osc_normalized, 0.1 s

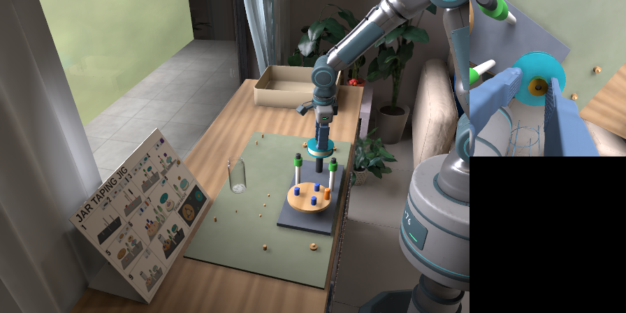R 400 -248 154, -1 -13 -99, -8 -99 13, 39. Base. Camera 677 841 856, 1 -82 -57, -100 4 -8

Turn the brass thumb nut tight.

[-0.002, 0.003, -0.001, 0.002, 0.001, 0.011, 0.14, 0.000, 0.000, 0.000]
